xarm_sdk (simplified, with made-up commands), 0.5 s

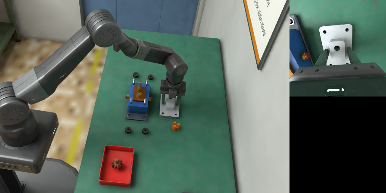R 644 301 31, 1 0 -100, 100 6 0, 56. Base. Camera 591 -696 1175, -4 66 -75, 99 14 6
arm.set_servo_cartesian([643.7, 301.5, 31.4, 179.7, 0.2, 93.5])
arm.set_gripper_position(430)
base.move(0.0, 0.0, 0.0)

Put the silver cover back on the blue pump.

arm.set_servo_cartesian([643.8, 301.8, 31.5, 179.8, 0.2, 93.2])
arm.set_gripper_position(121)
